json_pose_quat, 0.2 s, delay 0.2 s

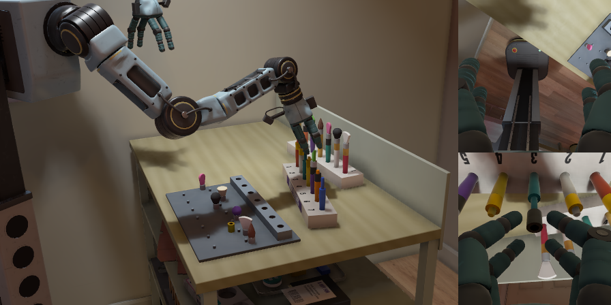R 517 -539 137, 25 -26 -93, 72 69 0, 25, tips 18 -20 131, 19 20 131, -19 20 132, -19 -20 131. L 406 -70 390, 0 0 -100, 0 -100 0, 112, tips 19 66 131, 19 -66 131, -19 -66 131, -19 66 131. Base. Camera -635 -1209 610, 72 60 -35, 62 -78 -5
{"right": {"position": [0.517, -0.539, 0.137], "rotation": [0.169, 0.387, 0.904, -0.071], "gripper": 0.025, "thumb": [0.018, -0.020, 0.131], "index": [0.019, 0.020, 0.131], "middle": [-0.019, 0.020, 0.132], "ring": [-0.019, -0.020, 0.131]}, "left": {"position": [0.406, -0.070, 0.390], "rotation": [0.001, -1.000, 0.000, 0.001], "gripper": 0.112, "thumb": [0.019, 0.066, 0.131], "index": [0.019, -0.066, 0.131], "middle": [-0.019, -0.066, 0.131], "ring": [-0.019, 0.066, 0.131]}, "base": [0.000, 0.000, 0.000]}

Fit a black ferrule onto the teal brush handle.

{"right": {"position": [0.521, -0.542, 0.138], "gripper": 0.024, "middle": [-0.019, 0.020, 0.131]}}
